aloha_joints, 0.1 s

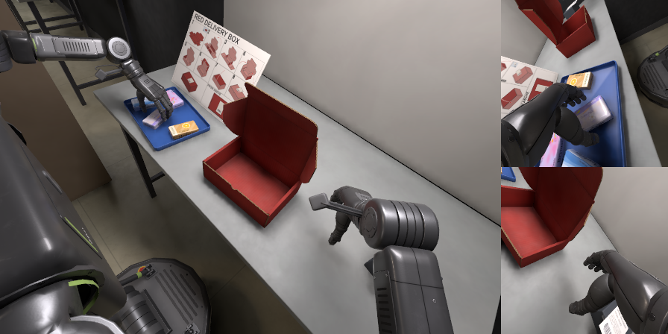R joints 75 70 -65 110 81 -64 10, 474 -291 164, 0 0 -100, 87 49 0, 84, tips 15 -3 124, 21 96 125, 4 96 125, -12 96 121, -28 97 106. L joints 63 80 -75 89 121 -61 -72, 412 412 39, 0 0 -100, -38 92 0, 75, tips 15 -2 125, 22 -92 126, 4 -92 126, -12 -92 122, -27 -93 108. Torso joints 298. Base. Camera 130 -290 635, 50 38 -78, 71 -70 11
[1.107, 1.388, -1.304, 1.549, 2.117, -1.063, -1.254, 0.78, 0.015, -0.002, 0.125, 0.022, -0.092, 0.126, 0.004, -0.092, 0.126, -0.012, -0.092, 0.122, -0.027, -0.093, 0.108, 1.307, 1.227, -1.137, 1.925, 1.419, -1.113, 0.181, 0.88, 0.015, -0.003, 0.124, 0.021, 0.096, 0.125, 0.004, 0.096, 0.125, -0.012, 0.096, 0.121, -0.028, 0.097, 0.106, 0.298, 0.000, 0.000, 0.000]

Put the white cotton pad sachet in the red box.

[1.111, 1.376, -1.356, 1.533, 2.133, -1.024, -1.288, 0.78, 0.015, -0.002, 0.125, 0.021, -0.091, 0.126, 0.004, -0.092, 0.126, -0.012, -0.092, 0.122, -0.028, -0.094, 0.108, 1.306, 1.227, -1.137, 1.924, 1.419, -1.112, 0.181, 0.87, 0.015, -0.002, 0.124, 0.021, 0.097, 0.125, 0.004, 0.095, 0.125, -0.012, 0.097, 0.121, -0.028, 0.097, 0.106, 0.298, 0.000, 0.000, 0.000]
